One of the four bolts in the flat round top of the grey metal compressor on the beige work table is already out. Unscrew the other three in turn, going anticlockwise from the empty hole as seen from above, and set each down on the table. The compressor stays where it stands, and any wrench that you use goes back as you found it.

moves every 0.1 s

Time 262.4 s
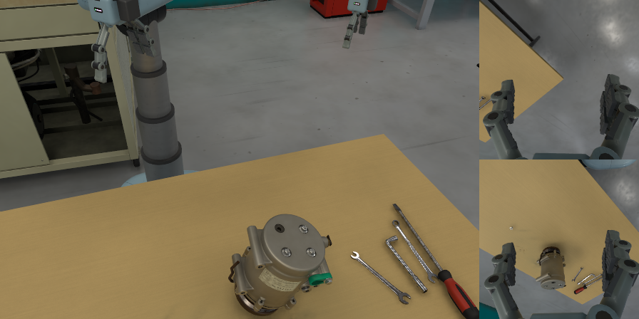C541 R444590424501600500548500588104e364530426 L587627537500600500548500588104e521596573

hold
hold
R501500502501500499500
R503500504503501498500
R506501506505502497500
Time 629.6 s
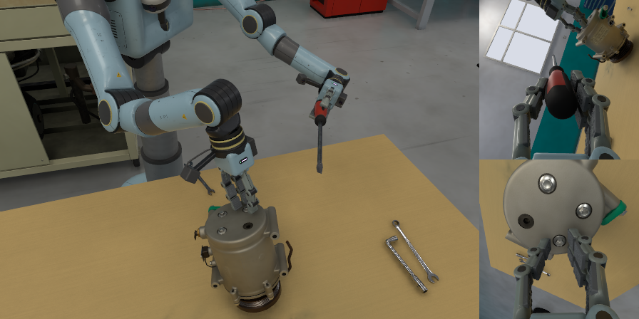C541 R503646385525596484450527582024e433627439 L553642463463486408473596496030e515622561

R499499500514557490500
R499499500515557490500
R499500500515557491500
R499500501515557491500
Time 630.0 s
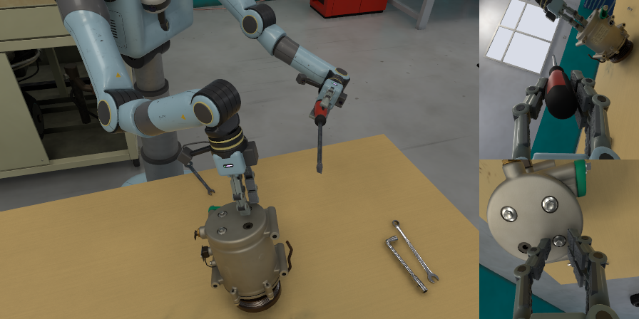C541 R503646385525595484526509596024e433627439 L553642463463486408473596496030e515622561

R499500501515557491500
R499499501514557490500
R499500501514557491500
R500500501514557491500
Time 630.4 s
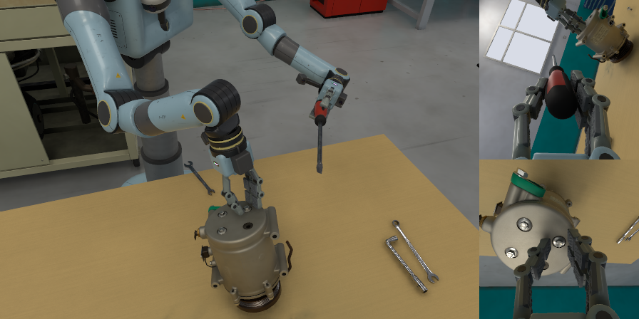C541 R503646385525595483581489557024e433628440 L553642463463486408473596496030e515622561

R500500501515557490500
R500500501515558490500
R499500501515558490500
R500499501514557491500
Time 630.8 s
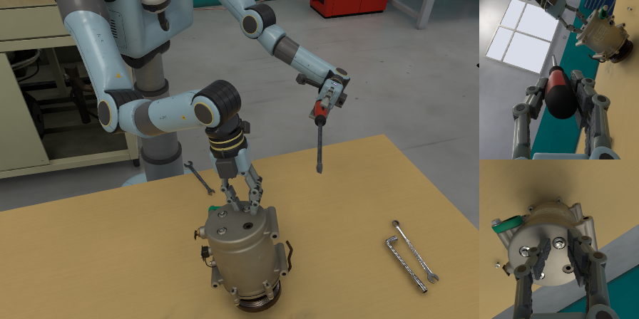C541 R503647385525595484594472480024e433628440 L553642463463486408473596496030e515622561

R500499501514557491500
R500500501514557490500
R500500500514557490500
R500500500514556490500
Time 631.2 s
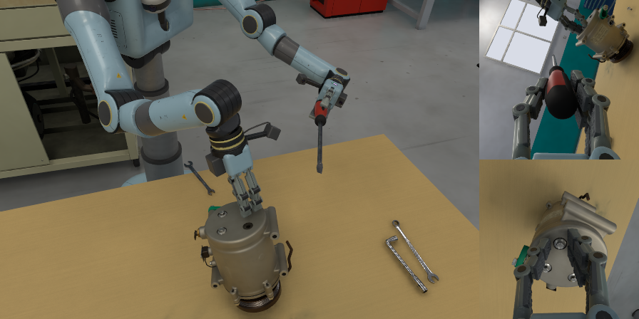C541 R503647385525595483538474411024e433628440 L553642463463486408473596496030e515622561

R500499500511541493500
R499500501506521497500
hold
hold
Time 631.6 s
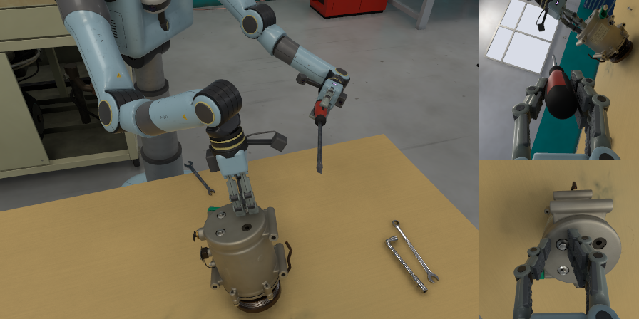C541 R503646385525596484500483401024e433627440 L553642463463486408473596496030e515622561

R500500500
hold
R498500498499499499500
R497501496499499499482
hold
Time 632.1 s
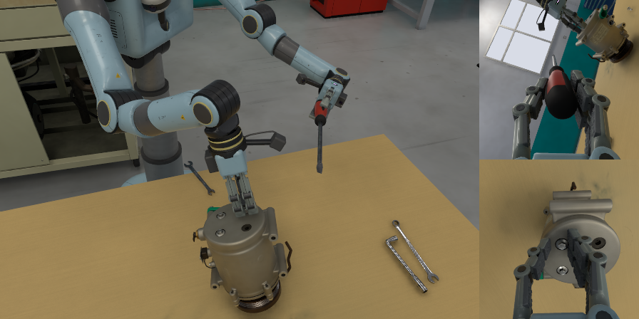C541 R503646385526595483501482402022e432628439 L553642463463486408473596496030e515622561

hold
hold
hold
hold
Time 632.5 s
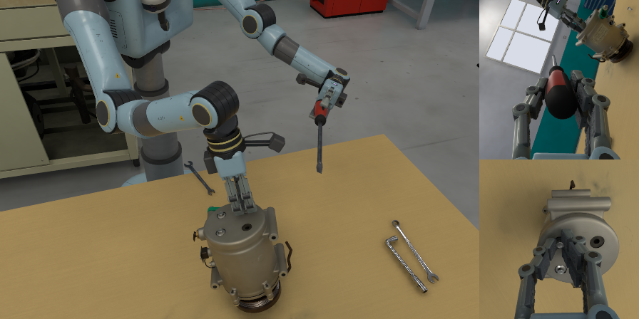C541 R503647384526595483501482402007e432628439 L553642463463486408473596496030e515622561

R500500500494478504500
R500500500488455508500
R500500500485442510500
R500500499485442510500
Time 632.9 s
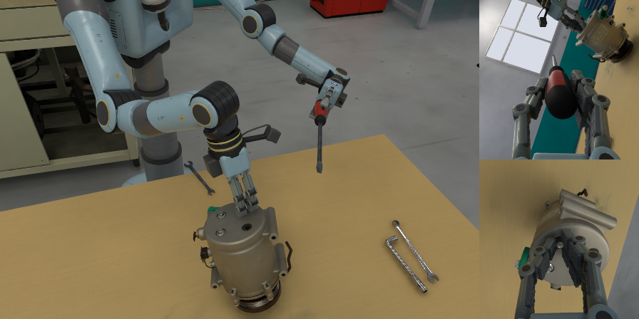C541 R503647384525595483548472417007e432628439 L553642463463486408473596496030e515622561

R500500499485442510500
R500500499485442510500
R500500499485442509500
R500500499485442509500
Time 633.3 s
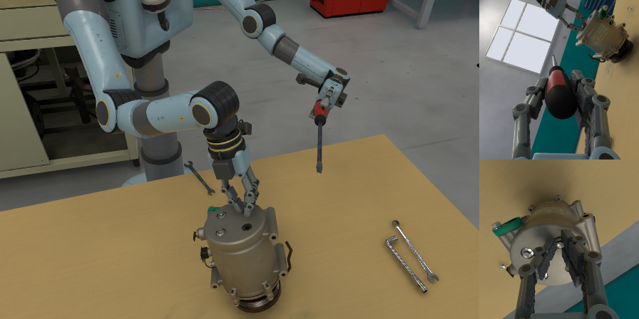C541 R502647384525595483594472483007e432628439 L553642463463486408473596496030e515622561

R500500499485442510500
R501500499485442510500
R501500500485441510500
R501500499486445509500
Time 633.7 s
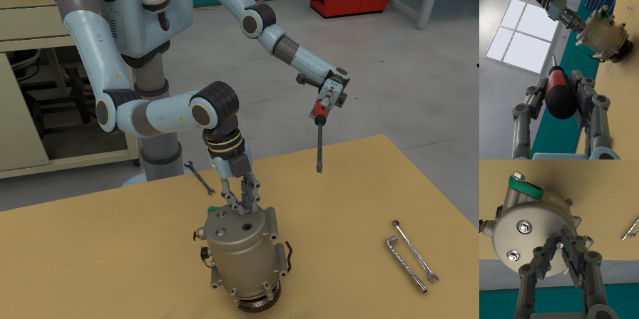C541 R502647384525595484579489561007e432627439 L553642463463486408473596496030e515622561

R500500499490464506500
hold
R500500500499497500500
hold
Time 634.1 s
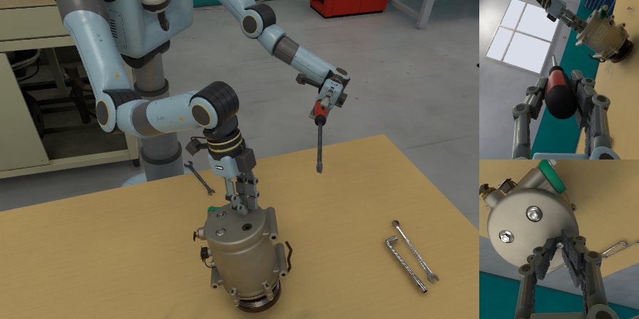C541 R502647384526595483555500583007e432627439 L553642463463486408473596496030e515622561

hold
R500500500494480504500
R501500500489459507500
R501500500486447509500
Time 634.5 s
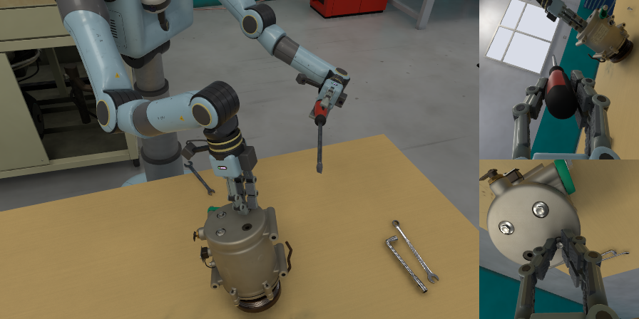C541 R503647384525595483532508594007e432627439 L553642463463486408473596496030e515622561

R500500500486446509500
R500500500486446509500
R500501500486446509500
R500501500486446509500
